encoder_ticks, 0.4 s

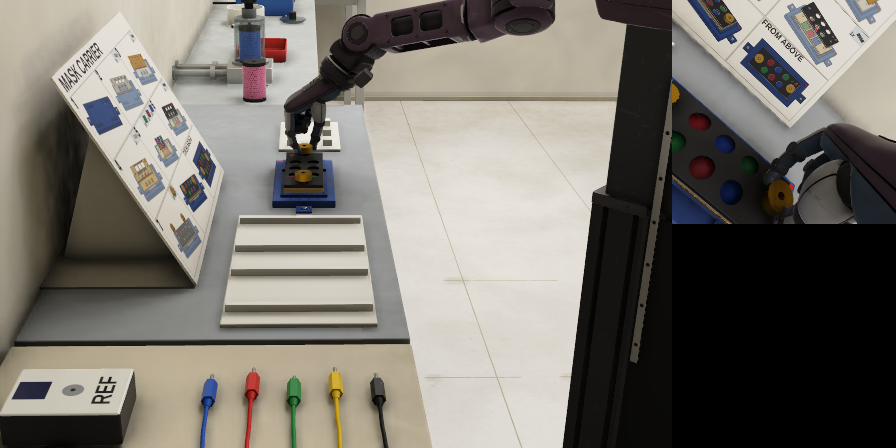R joints -50 24 65 73 77 -43 -37, 7 -615 47, 0 0 -100, 71 -71 0, 3, tips 0 28 105, 24 50 105, 6 37 59, -8 35 53, -18 34 47. Torso joints 832. Base. Camera 1046 426 522, -67 -63 -38, -69 73 1
1485,2318,2790,2879,2929,1557,1625,3,0,28,105,24,50,105,6,37,59,-8,35,53,-18,34,47,832,0,0,2048

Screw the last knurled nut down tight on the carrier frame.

1485,2319,2791,2878,2930,1557,1624,0,13,34,102,17,45,103,6,37,59,-8,35,52,-18,34,46,832,0,0,2048
